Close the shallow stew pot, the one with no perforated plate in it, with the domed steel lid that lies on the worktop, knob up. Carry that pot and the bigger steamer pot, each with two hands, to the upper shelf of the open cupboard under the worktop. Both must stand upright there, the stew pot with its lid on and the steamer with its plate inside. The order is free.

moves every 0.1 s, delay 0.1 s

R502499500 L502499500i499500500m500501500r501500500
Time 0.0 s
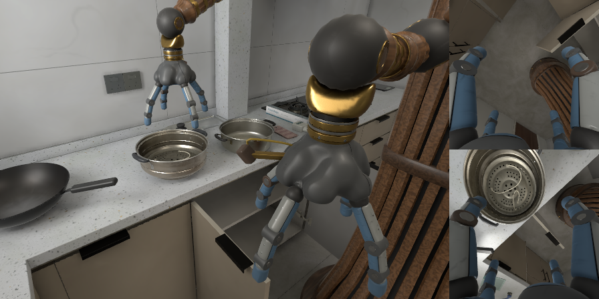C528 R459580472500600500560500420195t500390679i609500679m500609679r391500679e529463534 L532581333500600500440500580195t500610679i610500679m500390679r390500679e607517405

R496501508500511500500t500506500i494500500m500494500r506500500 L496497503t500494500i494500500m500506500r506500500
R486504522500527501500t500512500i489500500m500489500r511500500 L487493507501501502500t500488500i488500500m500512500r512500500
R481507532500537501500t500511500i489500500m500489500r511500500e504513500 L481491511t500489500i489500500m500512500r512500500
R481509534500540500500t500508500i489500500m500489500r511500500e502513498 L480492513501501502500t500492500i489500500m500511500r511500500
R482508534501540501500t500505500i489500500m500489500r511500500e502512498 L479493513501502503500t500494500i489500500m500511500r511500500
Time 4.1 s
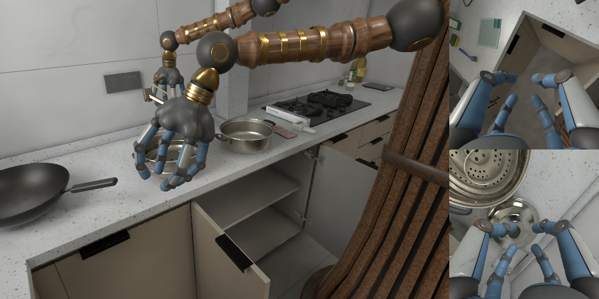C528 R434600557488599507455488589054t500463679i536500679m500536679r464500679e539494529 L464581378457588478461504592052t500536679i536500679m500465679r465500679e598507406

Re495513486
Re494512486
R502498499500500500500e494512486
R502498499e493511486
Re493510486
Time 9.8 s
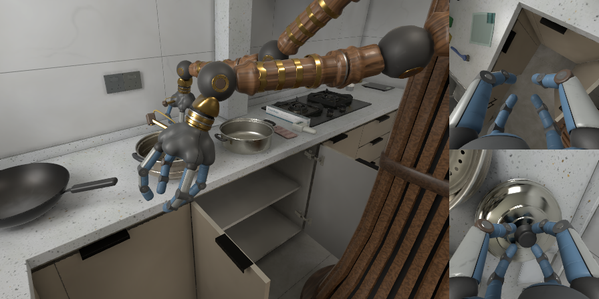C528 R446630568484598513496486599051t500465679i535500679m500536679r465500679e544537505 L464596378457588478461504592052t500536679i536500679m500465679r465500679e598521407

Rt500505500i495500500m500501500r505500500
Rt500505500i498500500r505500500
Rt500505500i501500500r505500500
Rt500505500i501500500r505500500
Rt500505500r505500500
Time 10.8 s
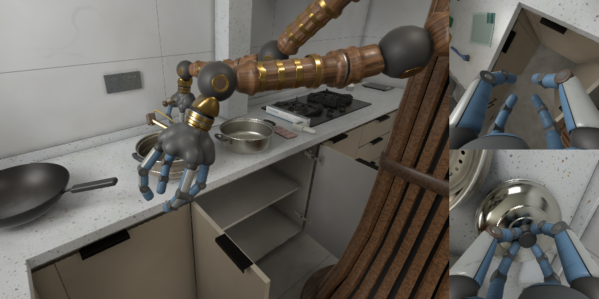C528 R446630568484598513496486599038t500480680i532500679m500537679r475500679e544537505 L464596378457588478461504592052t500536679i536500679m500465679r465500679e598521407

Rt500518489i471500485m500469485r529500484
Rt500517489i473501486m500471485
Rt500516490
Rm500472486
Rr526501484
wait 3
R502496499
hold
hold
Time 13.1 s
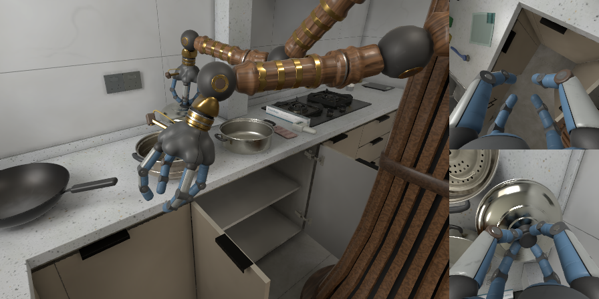C528 R455598571485598516504485599033t500482677i529500678m500534679r479500678e553542506 L464596378458588478461504592052t500536679i536500679m500465679r465500679e598521407

R552493497502521500500e526522482
R554499496501523500500e523522477
R554500496501524500500e518521473
R554500496502523499500
R554500497502523499500
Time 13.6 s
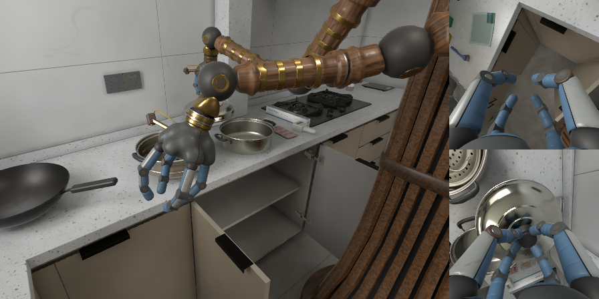C528 R483595569492597523543483588033t500482677i529500678m500534678r479500678e567555493 L464596378457588478461504592052t500536679i536500679m500465679r465500679e598521407

R554499497502524500500i464504478r536503474e516513475
R555500497501524500500
R555500496501523499500
R555500497502523499500
R554500497502523499500
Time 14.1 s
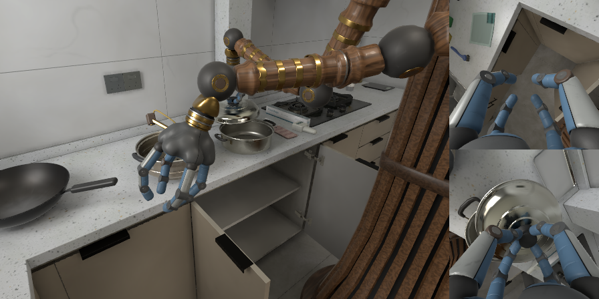C528 R512596567502596527577481561033t500482677i529500678m500534679r479500678e579563480 L464596378457588478461504592052t500536679i536500679m500465679r465500679e597521406

R553499497502523499500
R536499498501515499500
R515499499500506499500
hold
R501499500t500520487m501461476
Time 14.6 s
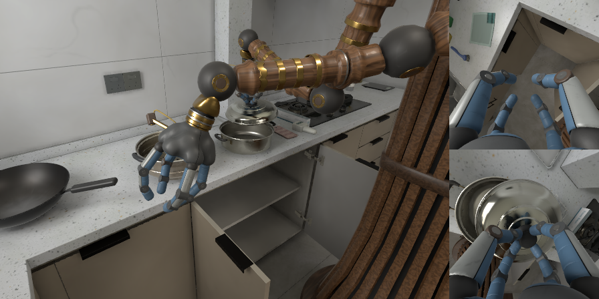C528 R530596566510596527590480538033t500482677i529500678m500534679r479500678e586566472 L464595378457588478461504592052t500536679i536500679m500465679r465500679e597520406

hold
hold
hold
R502499500
hold
hold
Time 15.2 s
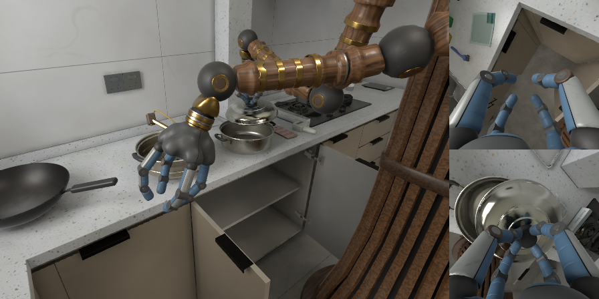C528 R530596566511596527590479538033t500482677i529500678m500534678r479500678e586566472 L464595378457588478461504592052t500536679i536500679m500465679r465500679e597520406

hold
R498504487500500506500
R494510475500500511500
R494511471500500512500
R494509475499500511500
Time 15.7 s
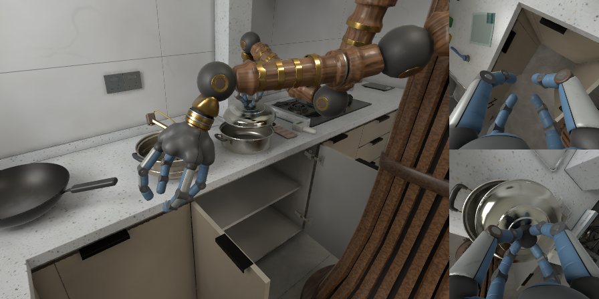C528 R529598563505596526591485538033t500482677i529500678m500534678r479500678e589568467 L464596378458588478461504592052t500536679i536500679m500465679r465500679e597520406

R497510486499500507500
R500510496t501519488i464505477m502460476
R501509501
R502506500
R506503498
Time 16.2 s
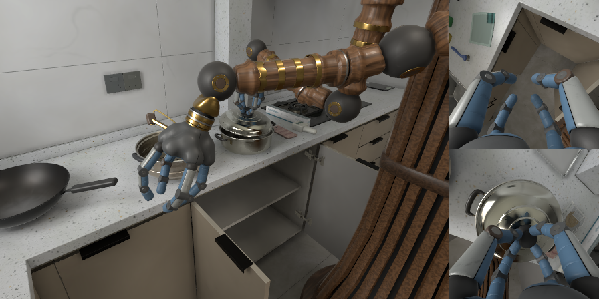C528 R526605555493596526592497538033t500482677i529500678m500534678r479500678e595569460 L464596378457588478461504592052t500536679i536500679m500465679r465500679e597520406

R509500496500499499500
R510499496
R508500497499500499500
R503503500499501497500
R499506502498501495500
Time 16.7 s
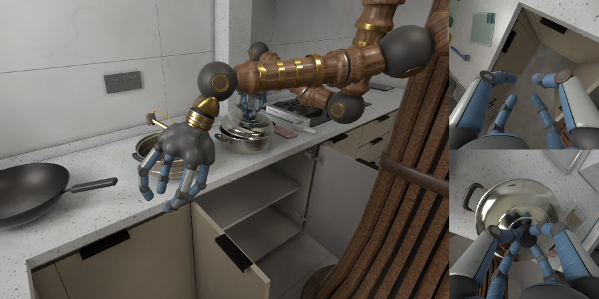C528 R529607553493597525592496539033t500482677i529500678m500534679r479500678e597569458 L464595377457588478461504592052t500536679i536500679m500465679r465500679e597520406

R497507502498500494500
R497505501498500495500
R500502501499500497500
R502500500t501519489m502462477r537504474
hold
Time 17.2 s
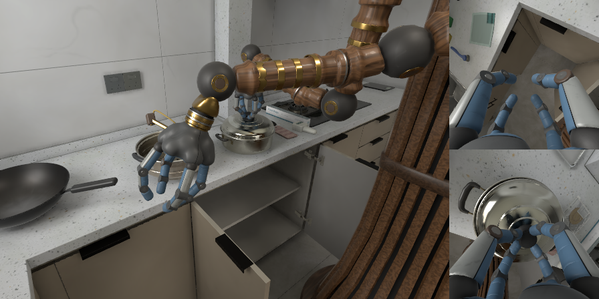C528 R527610554502597523592489539033t500482677i529500678m500534678r479500678e593569462 L464596378457588478461504592052t500536679i536500679m500465679r465500679e597520406

hold
Rt501519489m502461477
hold
R501499499
R501498498
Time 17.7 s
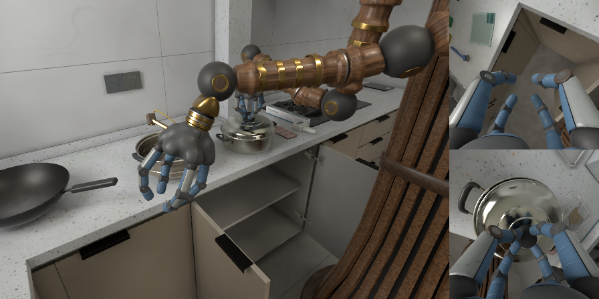C528 R527610554502597523591489539033t500482678i529500678m500534678r479500678e593569462 L464596378457588478461504592052t500536679i536500679m500465679r465500679e597520406

R501498498
R501499498
R501499498
hold
hold
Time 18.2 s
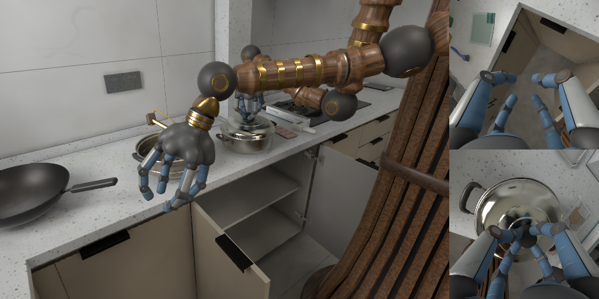C528 R527611553502597522591490539033t500482678i529500678m500534678r479500678e593569462 L464595378457588478461504592052t500536679i536500679m500465679r465500679e597520406

Rt501516490i467503480m502465480r534503477
R503499500t500507496i484503493m501483493r516502491
Rt500499500i500501500m500500501r500500501
R503499501i501500500m500501500r499500500
Rt500499499i501500499m500501499r499500499
R503498501t500498499i501500499m500502499r498500499
Rt500496500i503500500m500504500r496500500
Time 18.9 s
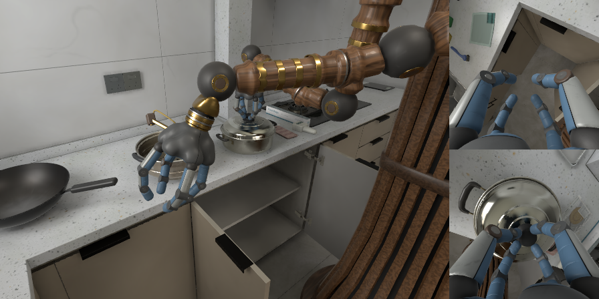C528 R528611554502597522591490539037t500480678i532499679m500536679r478500678e593569462 L464596378457588478461504592052t500536679i536500679m500465679r465500679e597520406

R502499501t500485501i509501500m500509500r488500501
R502499501t500486501i508501501r487500501
R502499501t500490501i505500501m500504500
R502499501i500500501m500499500
R502499501t500498500i498500500m500497500
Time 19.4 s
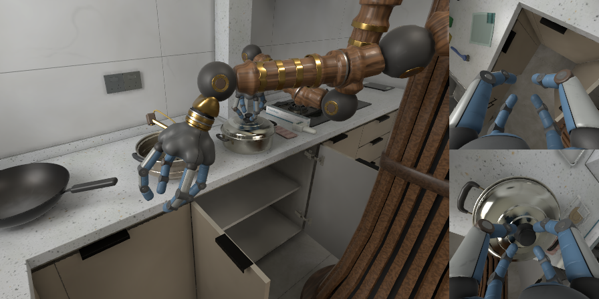C528 R528610554502597522591489539060t500464678i540500679m500544679r465500678e593569462 L464596378457588478461504592052t500536679i536500679m500465679r465500679e597520406

R503499501t500499500i497500500m500496500
R503497501m500495500 L501498502499500502500
R501486500503500500500m500495500 L499491511499501508500
R501475499506500499500 L496484522498503514500
R502471499508499499500 L495481529498505517500
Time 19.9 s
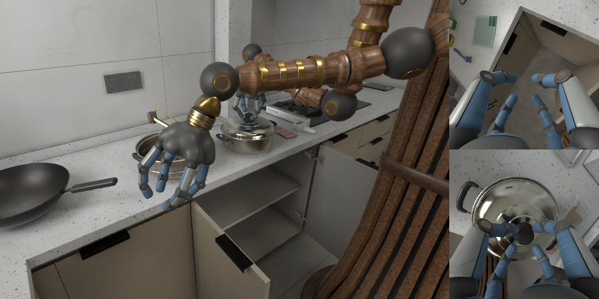C528 R528608555502597524591489539056t500463679i537500679m500539679r463500679e593569462 L463594380453585478462503592052t500536679i536500679m500464679r464500679e600522408

R502471500509498499500 L495482531499506518500
R503471502510497499500 L495483532499508518500
R504471503511496499500 L494484533498510518500
R506473505512495499500 L495486536497512517500
R508475507513494498500 L496488538496514516500
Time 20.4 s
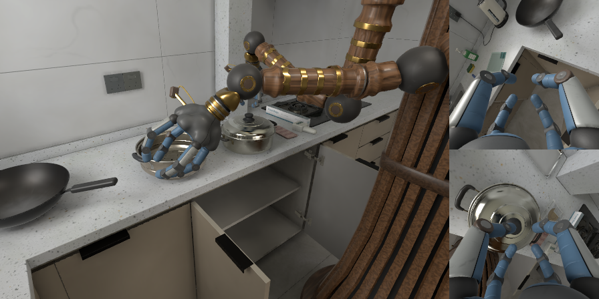C528 R529592556502591541589480540055t500463679i537500679m500537679r463500679e595569458 L458584397426565484474495597052t500536679i536500679m500464679r464500679e615533413

R510476511514493498500 L497489541494516515500
R512477513515492498500 L499491544492518514500
R514480514515490498500 L503493545490520513500
R515483513514487499500 L506493546489521512500
R515486512513485500500 L512492546489521511500
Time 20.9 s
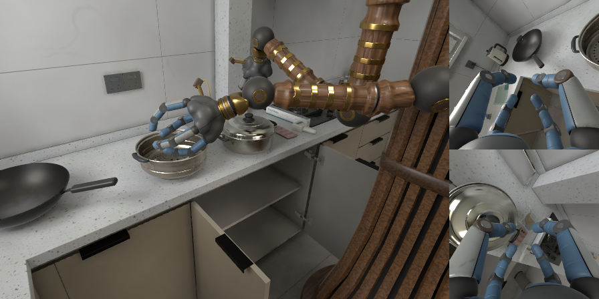C528 R534579563497578563582465546055t500463679i537500679m500537679r463500679e602569451 L456578422409542503506505600052t500536679i536500679m500464679r464500679e624543407

R516488512511484501500 L517491547490521511500
R516491511509482501500 L522491546491521510500
R515494509507481502500 L526491545492521509500
R515496508504480502500 L529490543493520508500
R515498507502480502500 L532490541493520507500
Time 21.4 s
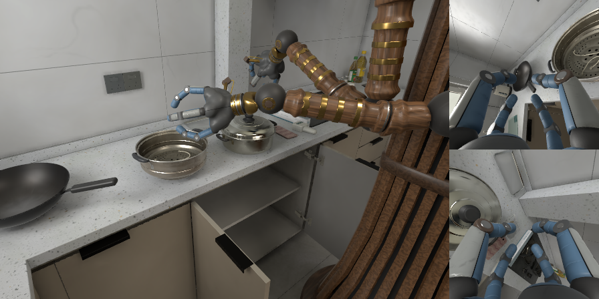C528 R541573569475565572564456563054t500463679i537500679m500537679r463500679e613568440 L466572448409528531539527588052t500536679i536500679m500464679r464500679e629552393

R515498506502480502500 L533489540494520506500
R515497505502480502500 L533488539494520506500
R518494503503481503500 L532485540494520507500
R520489502504484504500 L529483541495521507500
R523484500506487505500e507499501 L526481541495521507500e487496495
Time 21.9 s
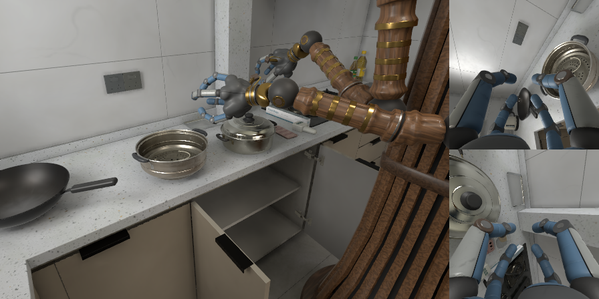C528 R548571572447560560538454580054t500463679i537500679m500537679r463500679e617568438 L483565471422523559562543566052t500536679i536500679m500464679r464500679e631557382

R526479499508489505500e511498498 L523478540495520508500
R529474497510492506500 L520475542495520509500
R532470496512495507500 L516474542496521510500
R535467494514498508500 L512472541496521510500
R535464493515500509500e519492476 L509471539497519509500
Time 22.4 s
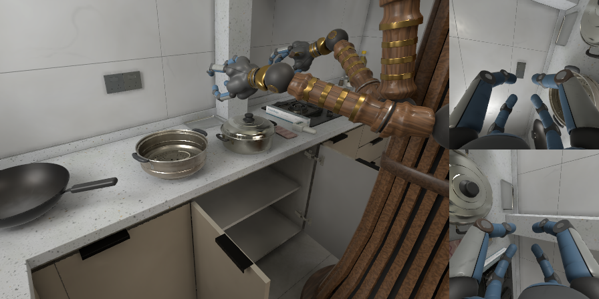C528 R562558571432545558529444577054t500463679i537500679m500537679r463500679e623566434 L496554496445518582573559536052t500536679i536500679m500464679r464500679e622553382

R532465493515502508500 L506473535498517509500
R527470494513504507500 L504477527498514508500
R517482496508503504500 L502486515499508504500
R507494499503501502500
hold
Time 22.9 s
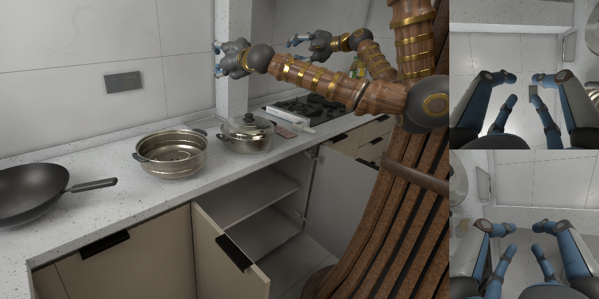C528 R576541568430522568538431562054t500463679i537500679m500537679r463500679e630562423 L500542513466515593570570514052t500536679i536500679m500464679r464500679e608542387

hold
L502498499
hold
R501500499
hold
